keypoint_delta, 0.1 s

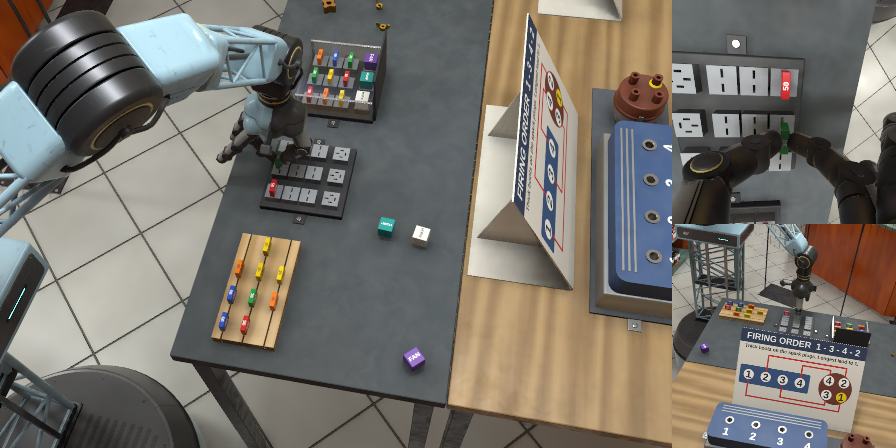R -173 1100 831, -9 100 2, -98 -9 19, 2, tips 0 -13 175, 30 107 171, 0 12 177, -30 97 176. Camera 1177, -5 85 52, 100 5 0

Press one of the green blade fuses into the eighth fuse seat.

R499504499497501503506501501t500519490i500500500m500469483r500500500
